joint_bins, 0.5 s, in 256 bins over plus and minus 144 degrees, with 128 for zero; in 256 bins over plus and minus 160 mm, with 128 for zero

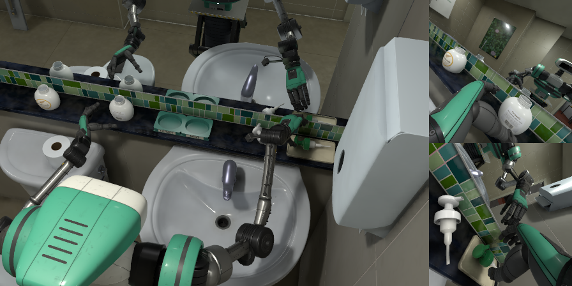R joints 49 33 -10 81 9 -71 -9, 657 -463 1099, 21 -51 -83, 97 2 23, 64, tips 15 7 124, 21 86 125, 4 86 125, -12 87 122, -28 89 109. L joints 15 43 -17 109 -11 -35 127, 619 263 1063, 80 -54 -27, -59 -79 -17, 96, tips 15 12 123, 21 -106 124, 4 -106 125, -13 -107 122, -28 -104 102. Torso joints 314. Base. Camera -324 -346 2310, 58 11 -80, 20 -98 1

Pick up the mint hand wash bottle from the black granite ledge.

128 128 128 126 128 130 128 171 128 128 128 128 128 128 128 128 128 128 128 128 128 128 128 131 128 126 125 130 131 127 255 128 128 128 128 128 128 128 128 128 128 128 128 128 128 128 128 128 128 128
